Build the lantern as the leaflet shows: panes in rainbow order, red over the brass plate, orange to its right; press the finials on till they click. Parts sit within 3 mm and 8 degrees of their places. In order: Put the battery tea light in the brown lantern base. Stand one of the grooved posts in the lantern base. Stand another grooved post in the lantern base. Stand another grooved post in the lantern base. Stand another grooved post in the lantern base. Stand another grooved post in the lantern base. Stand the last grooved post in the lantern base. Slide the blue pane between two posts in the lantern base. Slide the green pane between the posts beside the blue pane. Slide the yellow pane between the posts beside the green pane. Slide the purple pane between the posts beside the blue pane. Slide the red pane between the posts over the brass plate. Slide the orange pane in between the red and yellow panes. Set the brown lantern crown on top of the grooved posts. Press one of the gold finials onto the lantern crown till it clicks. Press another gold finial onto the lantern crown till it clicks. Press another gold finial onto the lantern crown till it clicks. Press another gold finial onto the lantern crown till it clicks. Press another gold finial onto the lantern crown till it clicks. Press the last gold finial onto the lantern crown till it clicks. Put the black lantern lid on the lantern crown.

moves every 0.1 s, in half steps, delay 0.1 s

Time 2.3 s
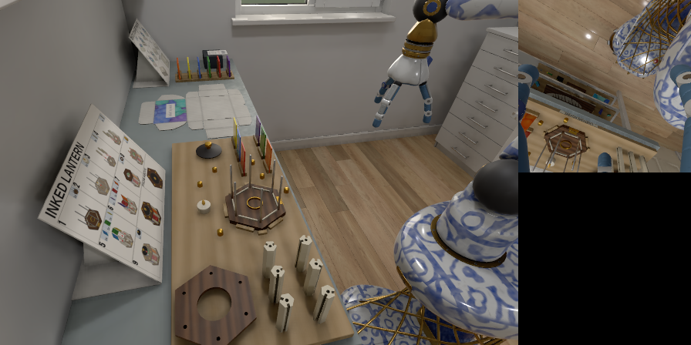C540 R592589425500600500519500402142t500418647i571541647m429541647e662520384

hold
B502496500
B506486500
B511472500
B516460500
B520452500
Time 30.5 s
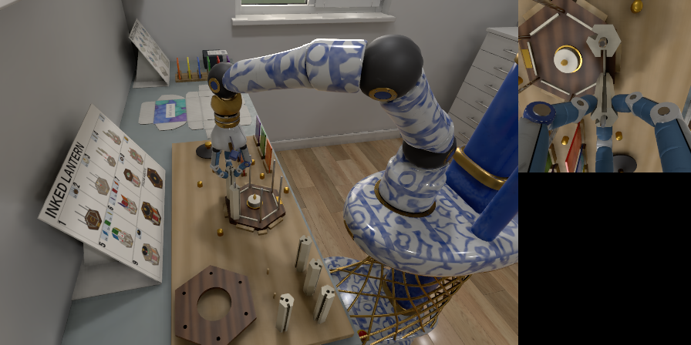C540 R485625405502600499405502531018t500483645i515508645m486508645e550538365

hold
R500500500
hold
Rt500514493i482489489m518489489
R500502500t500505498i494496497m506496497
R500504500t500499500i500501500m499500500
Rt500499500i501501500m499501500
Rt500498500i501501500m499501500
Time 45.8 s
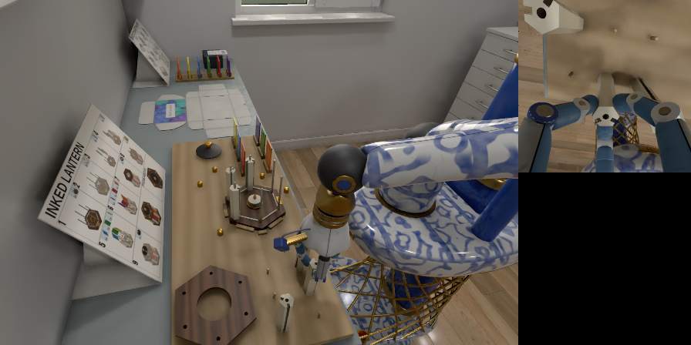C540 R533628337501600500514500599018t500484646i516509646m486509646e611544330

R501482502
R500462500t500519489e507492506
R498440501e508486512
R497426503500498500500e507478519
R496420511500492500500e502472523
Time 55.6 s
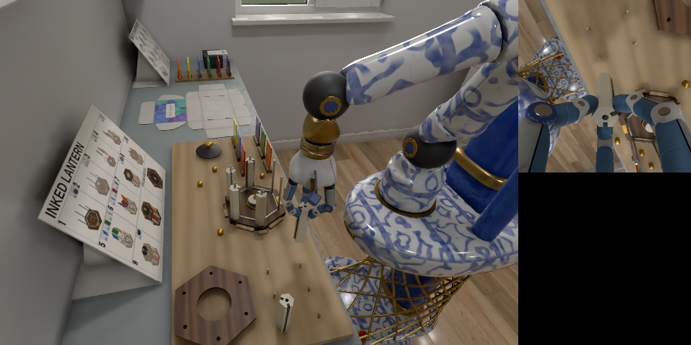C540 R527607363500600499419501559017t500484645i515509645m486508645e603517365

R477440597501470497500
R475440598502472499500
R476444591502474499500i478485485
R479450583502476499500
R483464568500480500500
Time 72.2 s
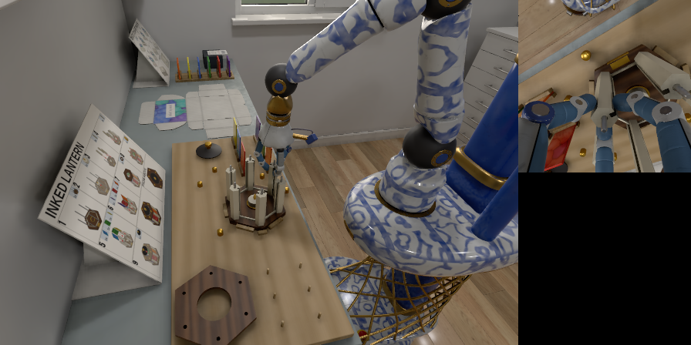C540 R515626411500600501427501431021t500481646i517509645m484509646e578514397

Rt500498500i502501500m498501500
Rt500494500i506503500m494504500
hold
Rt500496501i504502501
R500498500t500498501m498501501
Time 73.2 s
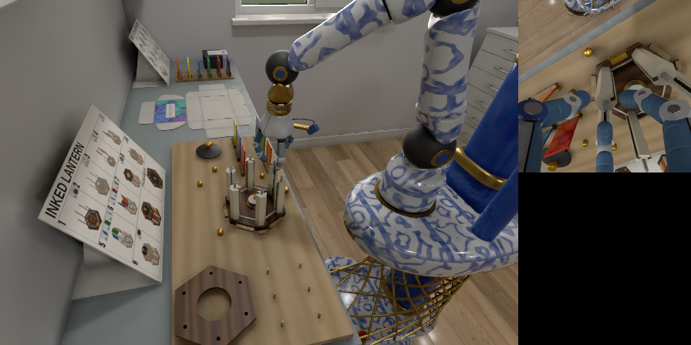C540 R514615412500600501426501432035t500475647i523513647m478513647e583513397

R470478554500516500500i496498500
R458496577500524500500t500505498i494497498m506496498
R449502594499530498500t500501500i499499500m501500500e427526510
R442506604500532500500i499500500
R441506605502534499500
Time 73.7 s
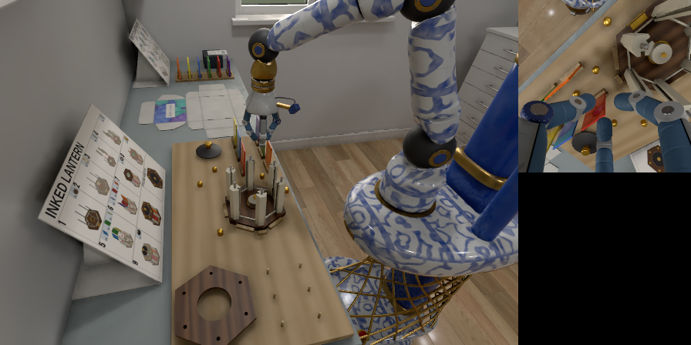C540 R503613434502600500413501451025t500480647i518510646m482510646e568518401

R443506606502534499500
R444508603501532502500
R451510589501528502500
R462514570501522502500
R476522544501514502500
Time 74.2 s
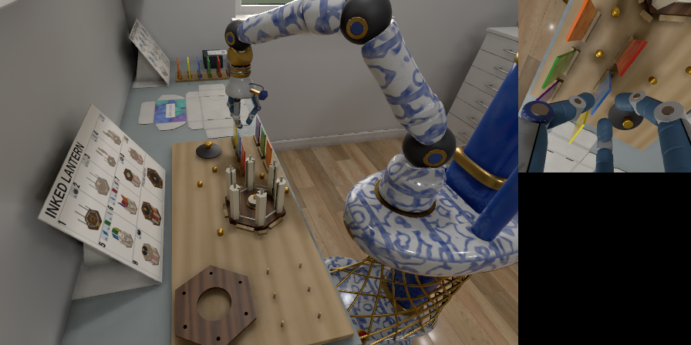C540 R489615458503600499403503476026t500479647i518511646m482511647e550532412

R488530521
R494520507
R499508503503500501500
hold
hold
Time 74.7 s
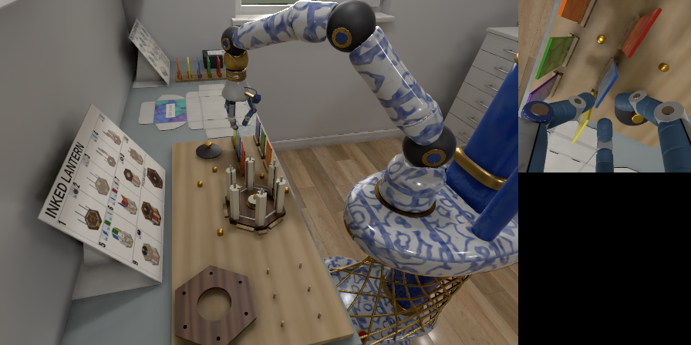C540 R488620461502600500402502479026t500479647i518511646m482511647e547534413

R500510496
R498522492
R498530492
R500532496t500503500i499499501m503498500
R501528497t500505500i497498501m505497500
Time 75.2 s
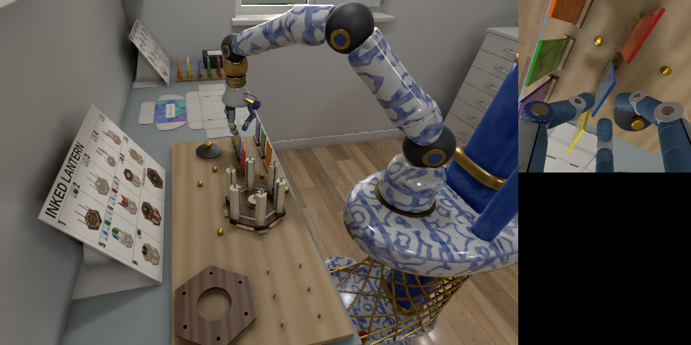C540 R487626460502600500402502479025t500480647i518511646m482510647e546535413

R500524500t500505500i496497500
R500514500t500505500i495497500m505497500
Rt500505500i495497500m505497500
Rt500505500i495497500m505497500
Rt500505500i495497500m505497500
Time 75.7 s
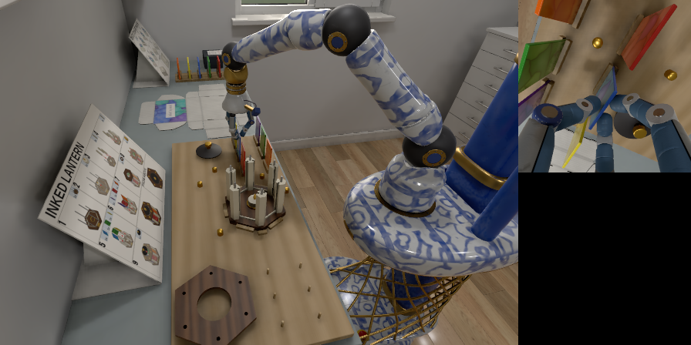C540 R487629460502600500402502479009t500488647i512507647m489506647e545536413

Rt500501499i494497499
Rt500500499i494496499m500499499
R500500500498500501500t500502499i496497499m502498499
Rt500509496i493495495m509494494
Rt500515493i487492490m517490490
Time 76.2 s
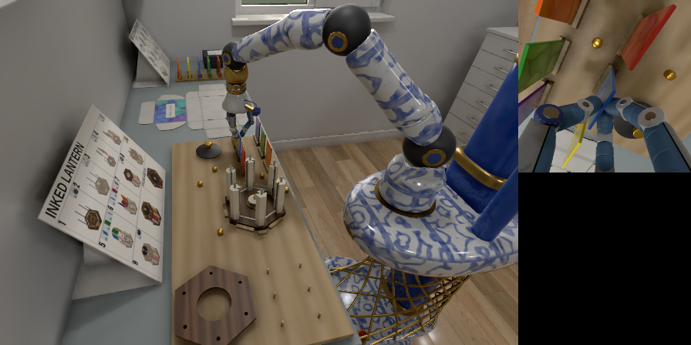C540 R487629460502600499402502479003t500488647i506505647m492505647e546536414

Rt500519490i482488486m521488486
R500496500i482488486m519488486
R500480500
R500458500t500516491
R500434500
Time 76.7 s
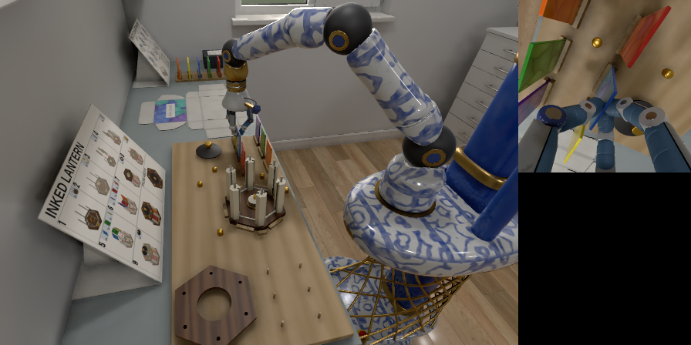C540 R487624460502600500402502479000t500490646i506504646m495505646e547535413

R502418499
R503412492500496500500
R502412481500492500500
R505418463500486500500
R509428443501478502500
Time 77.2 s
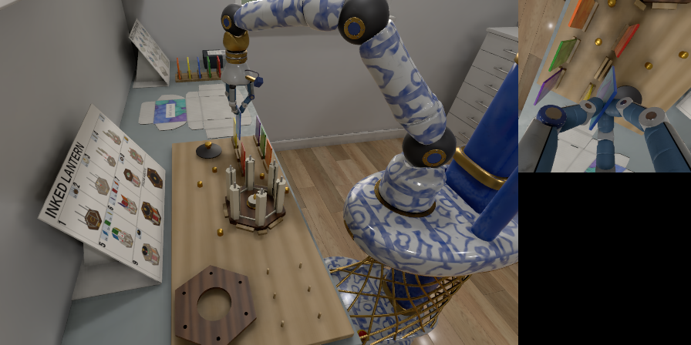C540 R488602456501600500404501473000t500490646i506504646m495505646e554528410

R514446416503468501500
R518462392503458501500
R519472379503454501500
R519478379503452501500
R520482376503452501500
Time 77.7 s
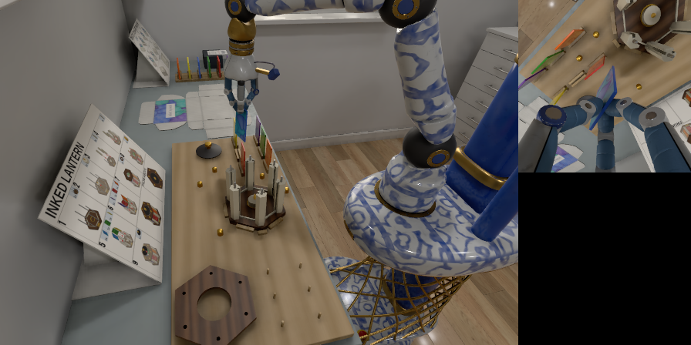C540 R492591428498600503421500439000t500490646i506504646m495505646e569518400

R520482376503452501500
R520480376503452501500
R519482379503452501500
R517484389503456501500
R514490403503462501500
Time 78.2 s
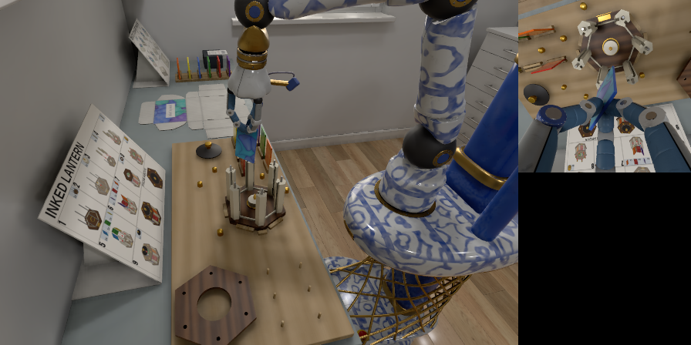C540 R497587395494600505455502411000t500490646i506504646m495505646e581514394

R511510429502474499500
R507530453502482499500
R502540477
R503540492
R502524499
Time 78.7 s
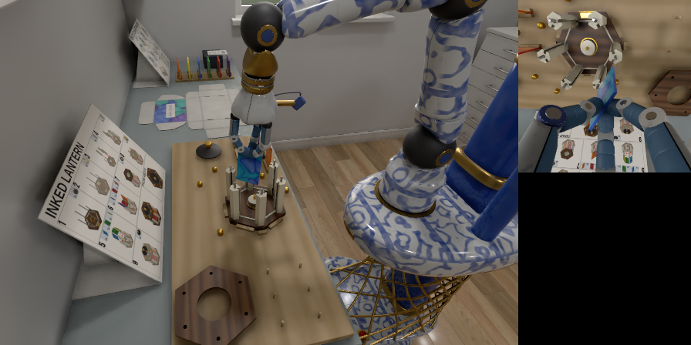C540 R499594384493600506469504405000t500490646i506504646m495505646e581514392

hold
hold
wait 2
R498502501
R496506502501500497500
R496510502
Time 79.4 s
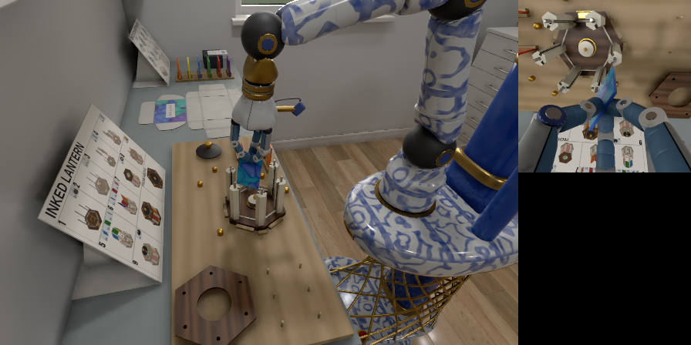C540 R499595384494600506468504405000t500490646i506504646m495505646e580514391

R498510501502500499500
R500510500
R500510500
R500510500
R503508501
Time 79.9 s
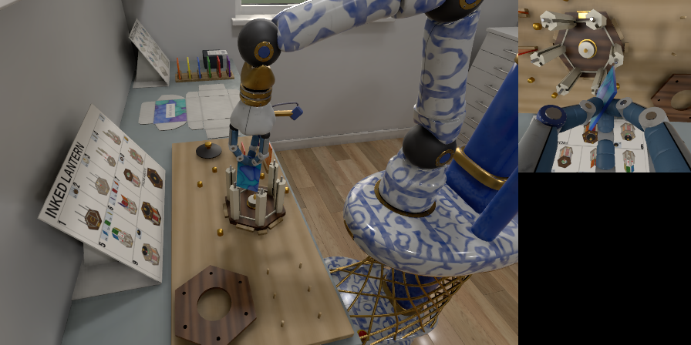C540 R498598384495600507468505405000t500490646i506504646m495505646e579514391

R502506499
R500506500499500498500
R498508501498500496500
R496510502497500495500
R496508502e489506490
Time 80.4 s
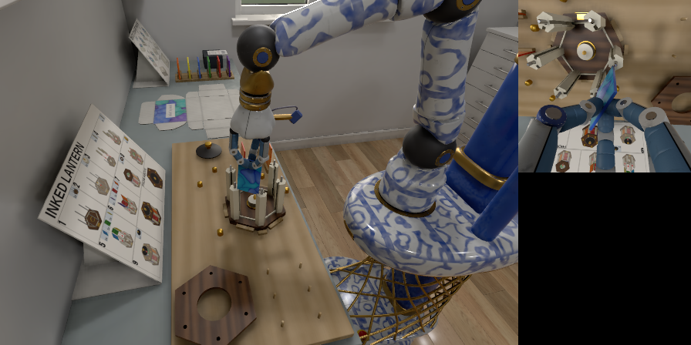C540 R498600384497600506468505405000t500490646i506504646m495505646e577515391

hold
hold
hold
hold
R496512500500500496500
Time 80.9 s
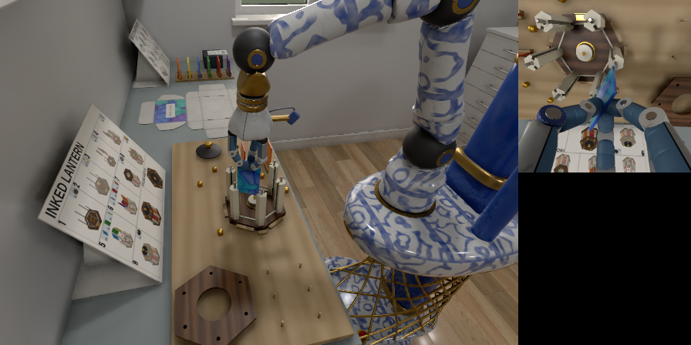C540 R498601384498600506469505405000t500490646i506504646m495505646e577515390

R494528501498500492500
R494546501
R498558501
R501564502
R500564500
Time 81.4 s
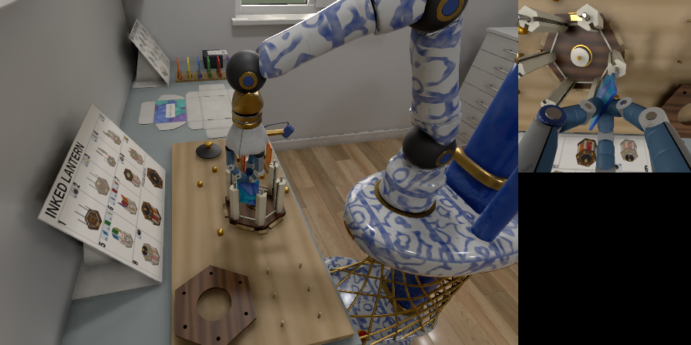C540 R497614384502600505469505405000t500490646i506504646m495505646e570518388

R500550500
R500534500
R500524500
R500518500
R500510500
